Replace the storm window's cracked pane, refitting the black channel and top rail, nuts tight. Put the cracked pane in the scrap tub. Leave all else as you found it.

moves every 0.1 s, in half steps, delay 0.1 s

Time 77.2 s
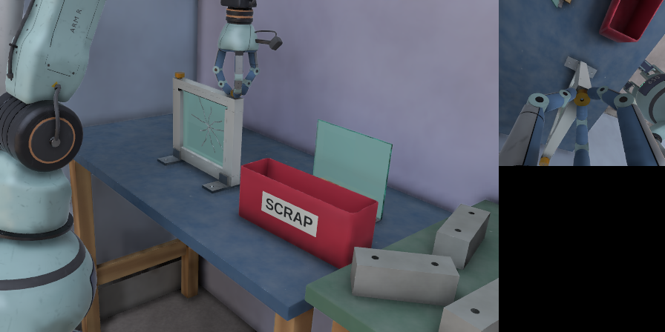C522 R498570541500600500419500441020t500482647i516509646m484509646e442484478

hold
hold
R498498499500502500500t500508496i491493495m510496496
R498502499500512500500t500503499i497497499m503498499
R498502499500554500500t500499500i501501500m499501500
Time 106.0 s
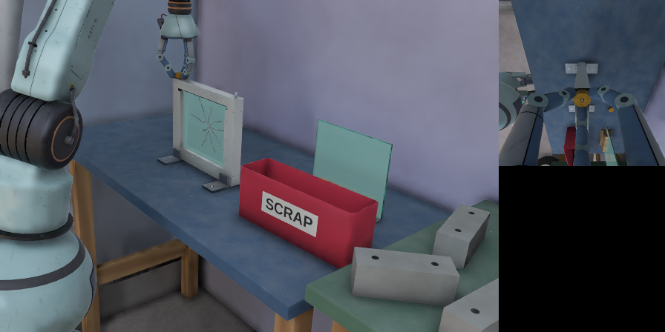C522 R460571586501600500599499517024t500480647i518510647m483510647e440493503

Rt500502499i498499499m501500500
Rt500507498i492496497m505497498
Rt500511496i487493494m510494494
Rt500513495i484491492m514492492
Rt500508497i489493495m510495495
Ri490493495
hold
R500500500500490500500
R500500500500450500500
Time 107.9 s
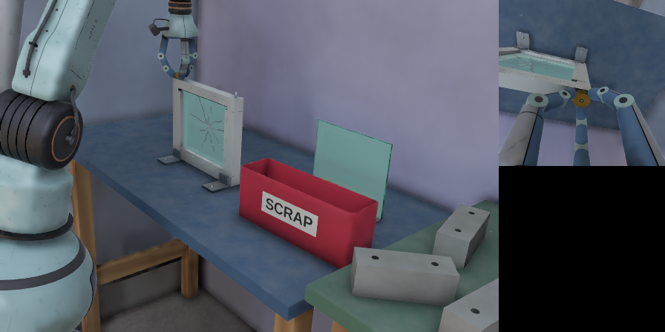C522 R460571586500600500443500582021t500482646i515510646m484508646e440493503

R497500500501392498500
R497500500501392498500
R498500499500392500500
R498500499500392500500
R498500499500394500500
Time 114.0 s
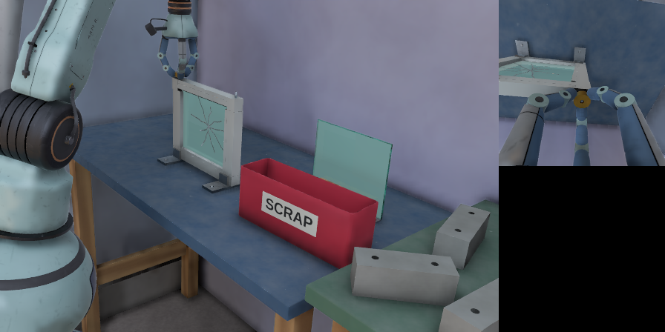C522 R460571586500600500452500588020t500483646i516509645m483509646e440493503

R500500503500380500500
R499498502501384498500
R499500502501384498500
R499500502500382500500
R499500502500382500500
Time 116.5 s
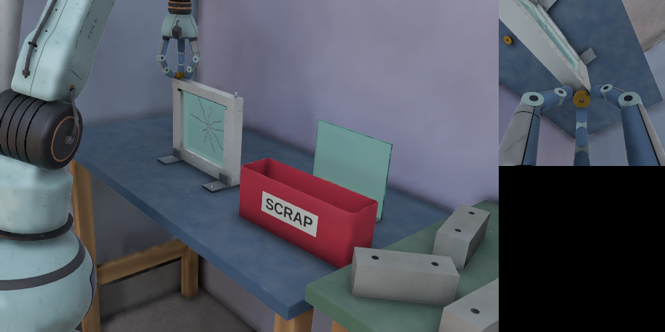C522 R460571586500600500424500565033t500475647i522512646m478512646e440493503

R500500500500616500500i500501500m500501500
R500500500500616500500
R500500500500616500500
R500500500500620500500
R500500500502618501500
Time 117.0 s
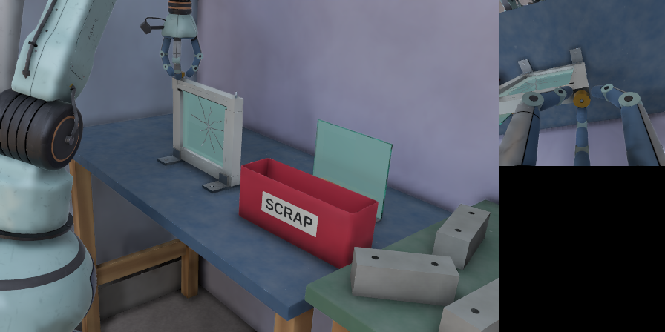C522 R460571586501600500525500597034t500475647i522513647m479513646e440493503

R500500500502618501500
R500500500499618502500
R500500500499618502500
R500500500500618500500
R500500500500618500500
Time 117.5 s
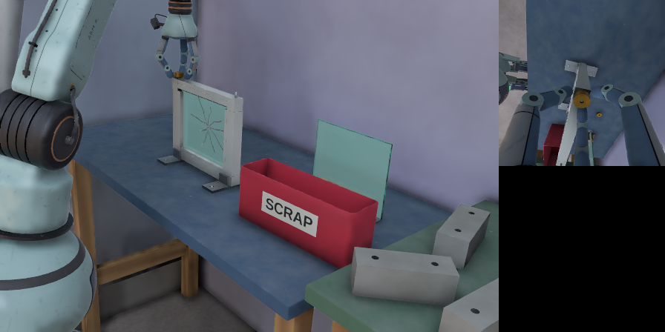C522 R460571586500600500598500520034t500475647i522513647m479513646e440493503

R500500500500620500500
R500500500500616500500
R500500500500616500500
R500500500500618500500t500506500i496498500m504498500
R500500500500616500500
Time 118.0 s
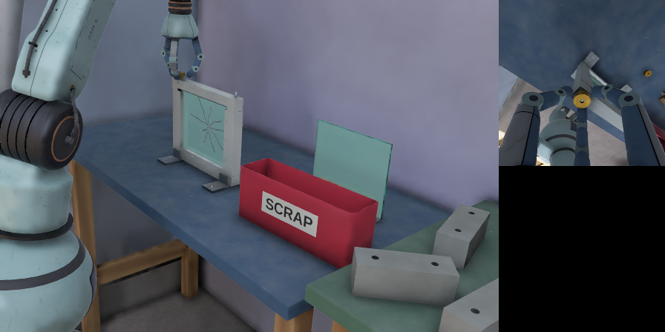C522 R460571586500600500560500420034t500475647i522513647m479513646e440493503

R500500500500608500500i496498500m504498500
R500500500500568500500t500506500i496497500m504497500
R500500500500512500500t500501500i496497500m504497500
R500500500500452500500i499500500m504497500
R500500500500406500500t500505498i495497498m504497498
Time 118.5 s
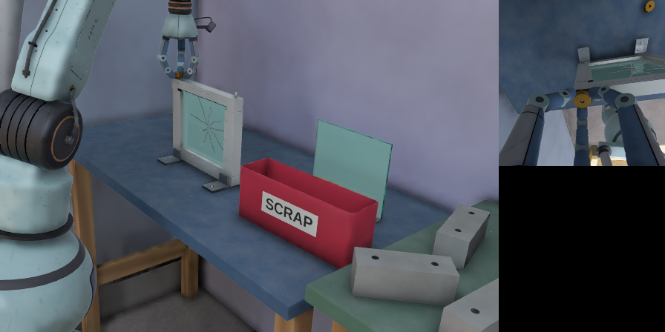C522 R460571586500600500510500401024t500481648i517510647m483510647e440493503

R500500500500386500500t500510496i491494495m510496495
R500500500501382498500t500514494i487490492m514494492
R500500500501384498500t500512494
R500500500500384500500
R502500501500382500500m514495493
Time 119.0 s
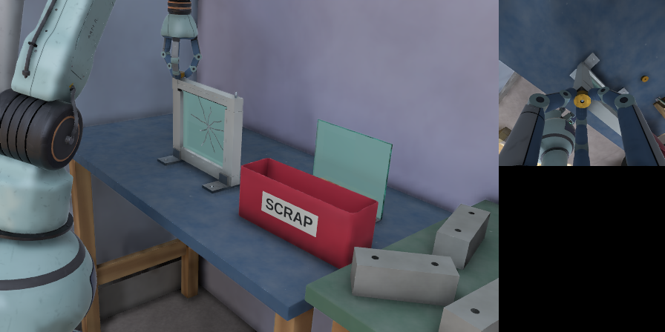C522 R460571586500600500593500462020t500483647i516511646m483509646e440493503

R502498501500384500500
R502498501500384500500i490490494
R502498501500382500500
R502498501501382498500
R500498500501384498500
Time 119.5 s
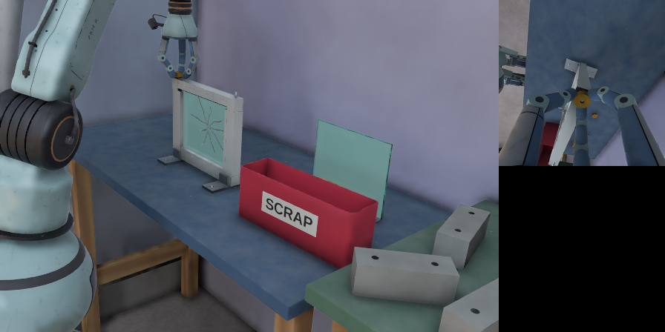C522 R460571586500600500574500567020t500482647i516510646m484509646e440493503

R500498500500384500500
R499500502500382500500
R499498502500382500500
R499498502500380500500
R499500502501384498500
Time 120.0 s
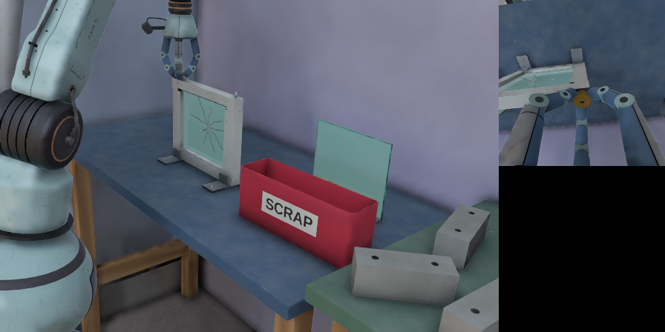C522 R461571586500600500473500596020t500482646i516510646m484509646e440493503

R499498502501384498500i489490494m514496494
R499498502500384500500
R500500500500382500500
R498498499501380498500
R498498499501380498500
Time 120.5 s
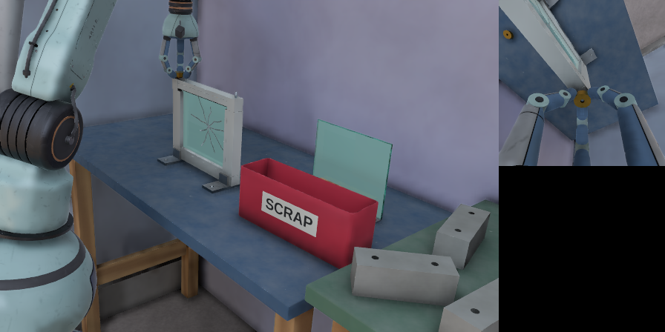C522 R461571586500600500402500518021t500482646i517509646m485510646e440493503

R498500499500384500500
R498498499498382499500
R498496499500382500500
R498494499500390500500
R501494498501432498500
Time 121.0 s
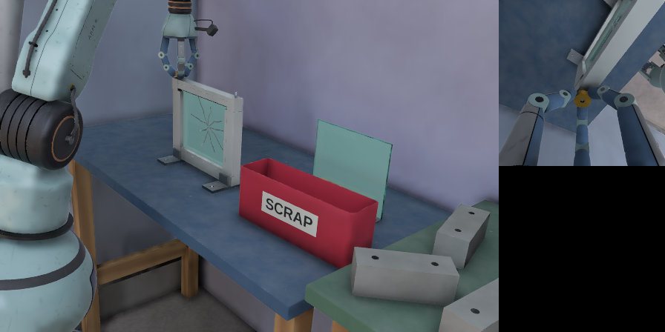C522 R460571586500600500440499420021t500482646i517509646m485510646e440493503

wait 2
R501496498500500500500
hold
Rt500508497i490493495m510496495
R501498498500502500500t500503499i497498499m503498499
R500502497500512500500t500499500i501500500m499501500
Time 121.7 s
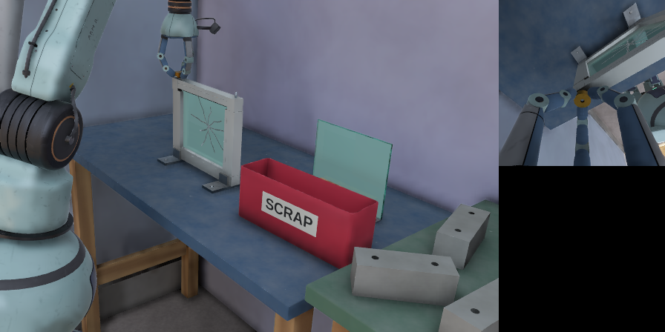C522 R460571586500600500458500409021t500482647i517509647m484510646e440493503

R501502498500554500500t500497500i503501500m497502500
R500500500500596500500t500495500i505503500m496503500
R500500500500614500500t500494499i505504500m495503500
R500500500500614500500i503503500m496501500
R500502500500620503500t500498500i501501500
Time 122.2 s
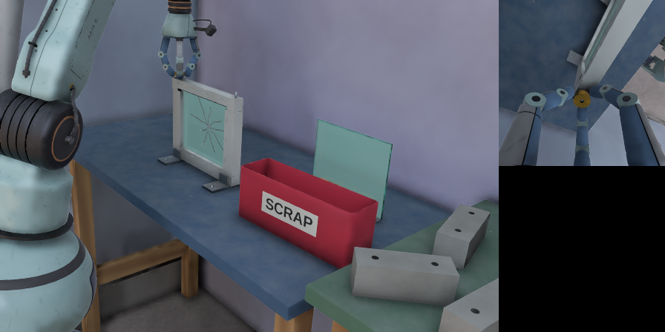C522 R460571586501600500408501460033t500476647i522512647m480513647e440493503

R500502500500618503500
R500500500500618500500
R500500500500616500500
R500500500500616500500
R500500500499620502500
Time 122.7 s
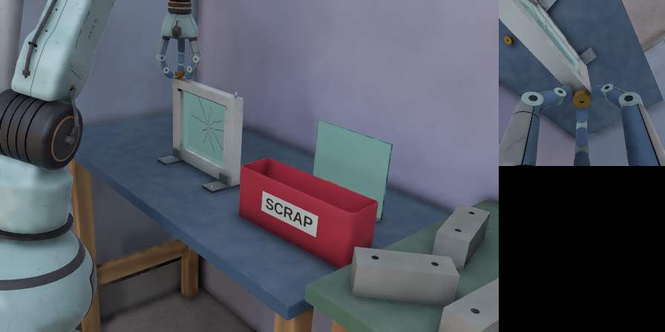C522 R460571586500600500424500565035t500475647i522513647m478513646e440493503

R500500500499618502500
R500500500500618500500
R500500500500618500500
R500500500500616500500
R500500500500616500500
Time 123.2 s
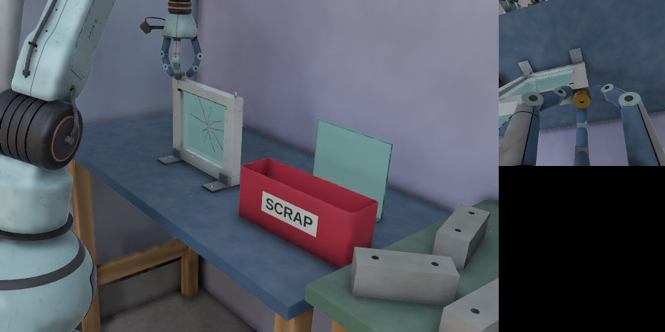C522 R460571586500600500526500597035t500475647i522513647m478513646e440493503

R500500500502616501500
R500500500502618501500
R500500500500618500500
R500500500500618500500
R500500500500616500500
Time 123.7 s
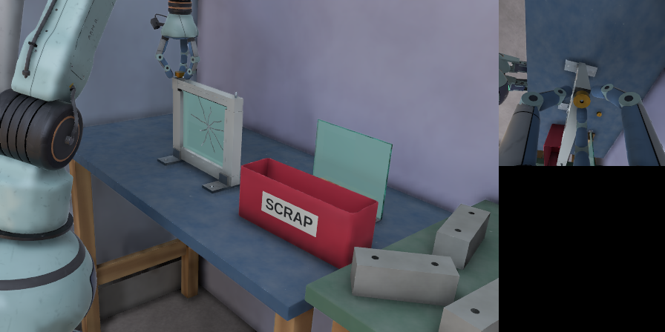C522 R460571586500600500598500519035t500475647i522513647m478513646e440493503

R500500500500616500500
R500500500502618501500
R500500500502616501500
R498498499499618502500t500506500i495498500m504498500
R500500500499616502500
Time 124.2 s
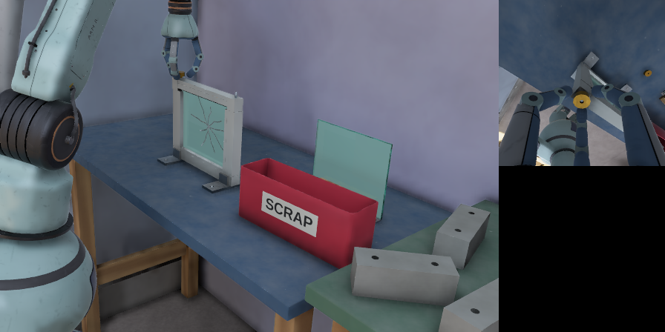C522 R460571586500600500560500420035t500475647i522513647m478513646e440493503

R500500500500608500500t500506500i495498500m504498500
R500500500500564500500t500506500i495497500m504498500
R500500500500512500500t500501500i495497500m504498500
R500500500500456500500i499499499m504498500
R500500500500412500500t500503499i498498499m501499500
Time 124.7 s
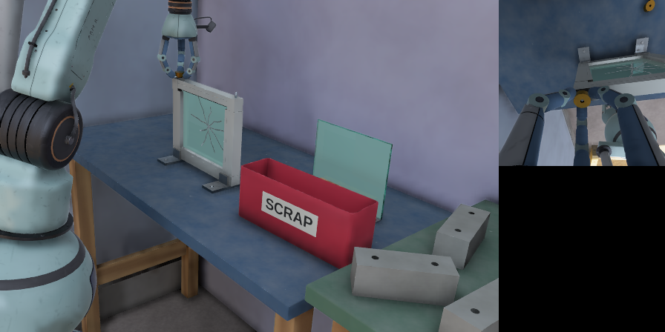C522 R460571586500600500509500400023t500481648i517510648m483510647e440493503

R500502500501394498500t500509497i493495496m506497497
R500500500501390498500t500513495i488491494m511495494
R500500500500392500500t500513494i486489492m514493492
R500500500500388500500
R500500500500388500500
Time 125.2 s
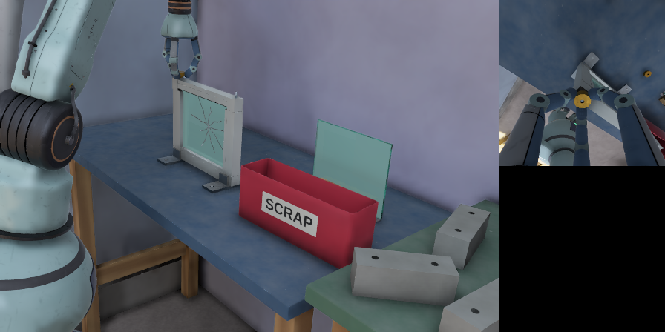C522 R460571586500600500589500454020t500483647i516510647m484509646e440493503

R500500500500392500500
R500498500500392500500
R500498500501390498500
R500500500501390498500
R500500500500392500500
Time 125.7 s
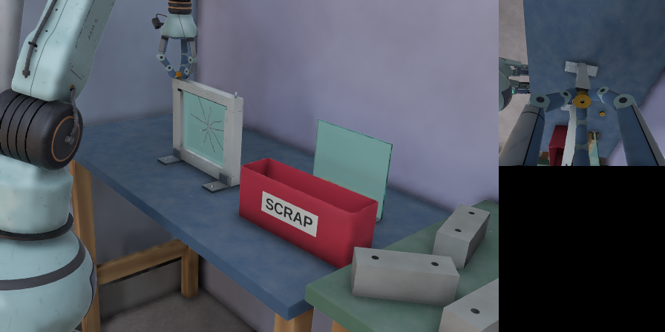C522 R460571586500600500584500554020t500483647i515510647m484509646e440492503

R502500501498390499500i488489493m514494493
R500498500500390500500
R500498500500392500500
R499500502500390500500
R499500502501390498500
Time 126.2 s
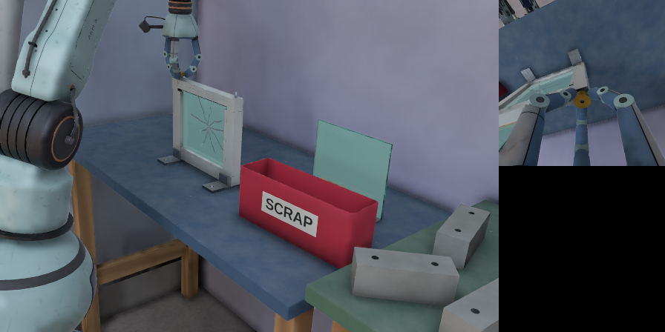C522 R460571586500600500496500600020t500483647i516510647m484509646e440493503

R500500500501392498500
R499498502500390500500
R499498502500392500500
R498500499500392500500
R498500499501390498500
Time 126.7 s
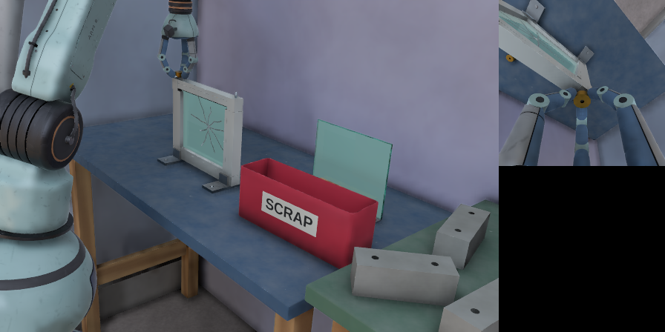C522 R461571586500600500412500547020t500482647i516509647m484509646e440493503

R500500500501392498500
R498498499500390500500
R498500499498390499500
R498500499500392500500
R498496499500392500500
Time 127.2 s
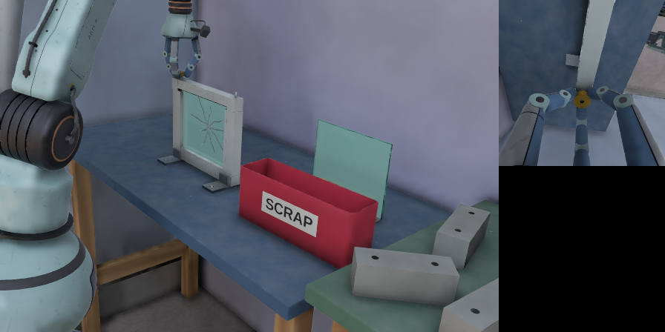C522 R460571586500600500415500448020t500482647i516509647m484509646e440493503

R500494500500398500500
R500494500501436498500
R498496499501478498500
hold
hold
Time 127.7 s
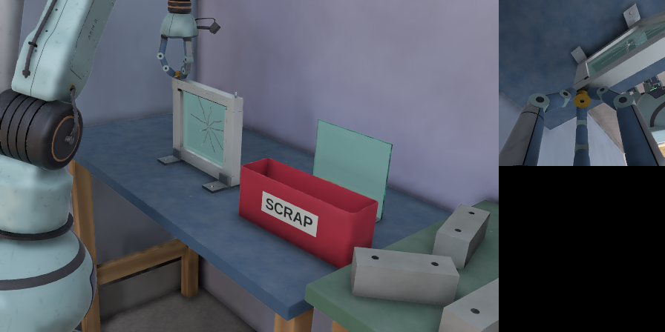C522 R460571586501600500459500409020t500482647i516509647m484509646e440493503

R501498498502502501500t500506497i493494496m507497497
R501502498502512501500t500499500i499500500m500499500
R501502498499552502500t500498500i502501500m498501500
R500500500499596502500t500496500i504502500m496502500
R500502500500616500500t500494500i506504500m494504500
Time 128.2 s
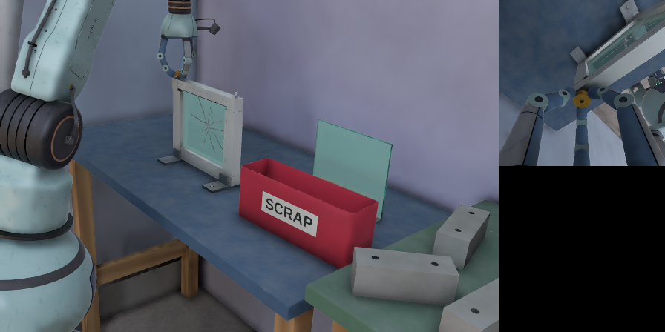C522 R460571586500600500435500424024t500480647i518510647m483510646e440493503

R500500500500616500500t500494499m494503500
R500500500499618502500t500497499i503502499m497502500
R500500500499618502500i500500499
R500500500500616500500i499500500
R500500500500618500500
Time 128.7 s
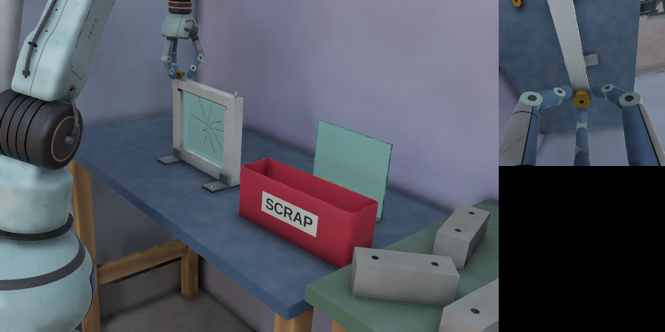C522 R460571586500600500403500525035t500475646i522513646m478513646e440493503

R500500500500618500500
R500500500500618500500
R500500500500618500500
R500500500499616502500
R500500500500616503500
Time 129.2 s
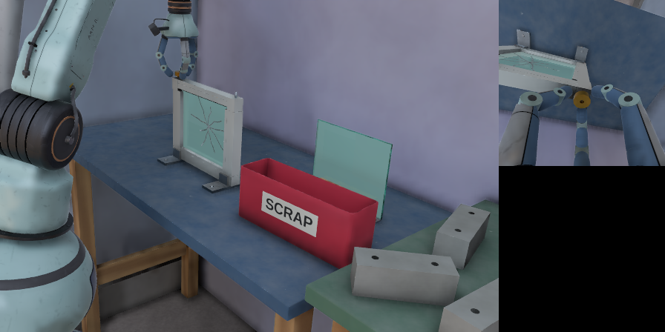C522 R460571586501600500481500598035t500475646i522513647m478513646e440493503

R500500500502616501500
R500500500500618500500
R500500500500616500500
R500500500500618500500
R500500500500616500500
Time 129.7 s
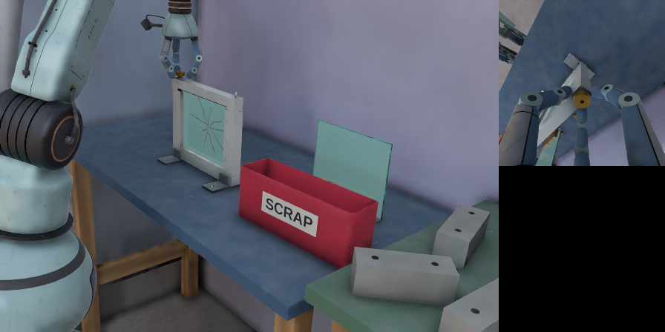C522 R460571586500600500579500561035t500475646i522513647m478513646e440493503

R500500500500618500500
R500500500500618500500
R500500500502620501500
R500500500502618501500
R500500500500616500500
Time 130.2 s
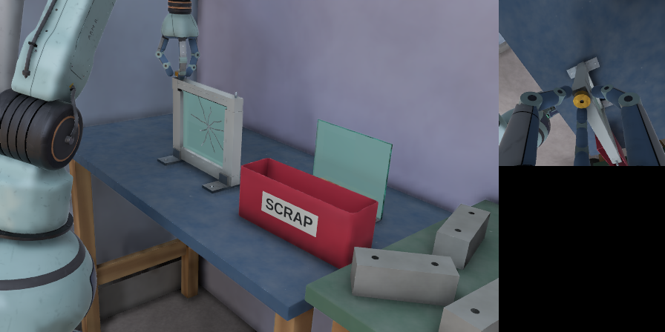C522 R460571586500600500589500455035t500475646i522513647m478513646e440493503

R500500500499618502500t500504500i495497499m504498500
R500500500500618500500i495497499
R500500500500610500500i496497500m504498500
R500500500500564500500t500504500i496498500m504498500
R500500500500512500500t500504500i496498500m504498500
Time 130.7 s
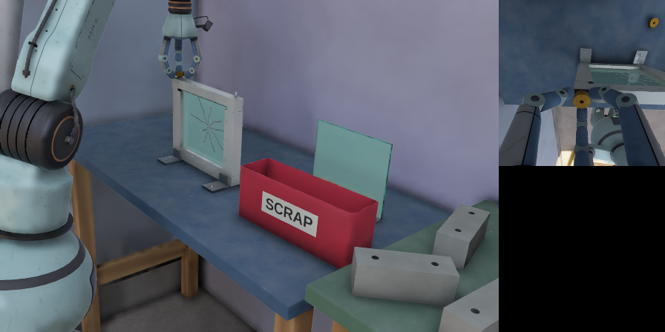C522 R460571586500600500506500400027t500478646i518510646m481511646e440493503

R500500500500452500500t500504500i496498500m504498500
R500500500500404500500t500500499i499499499m501499499
R500500500500386500500t500504498i494495497m506497497
R500500500500382500500t500508496i489493493m511494494
R500500500500380500500t500511496i486491493m514493493
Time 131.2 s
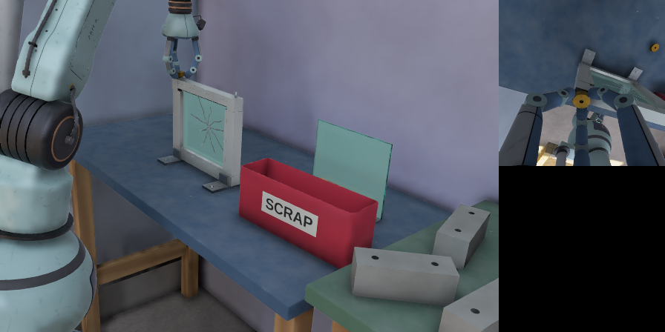C522 R461571586500600500567500426023t500480646i516509647m483510646e440493503

R498500499500382500500i487492493
R498498499500380500500
R500498500500384500500t500509496
R500500500500382500500m512493494
R500500500501382498500
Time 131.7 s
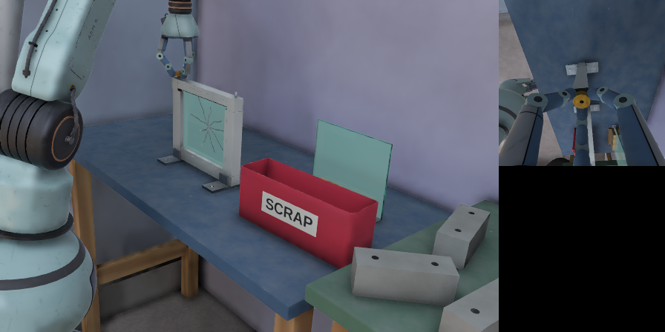C522 R460571586500600500596500528021t500482646i516509646m484510646e440493503

R500498500501382498500
R500498500500382500500
R501500498500382500500
R501500498500382500500
R500498500498380499500
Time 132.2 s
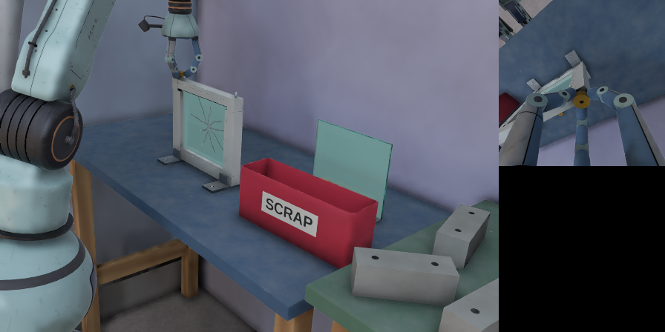C522 R460571586500600500516500599021t500482646i516509646m484509646e440493503

R500500500498384499500
R500500500500384500500
R500498500500384500500
R500500500501382498500
R500500500501380498500
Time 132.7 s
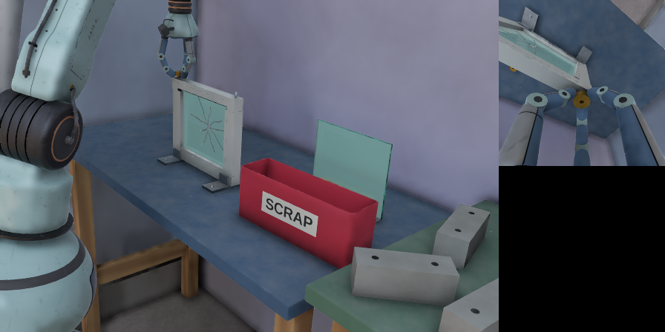C522 R460571586500600499419500558021t500482646i516509646m484509646e440493503

R500498500500382500500
R500500500500382500500
R500500500500382500500
R500498500500382500500
R500496500500384500500
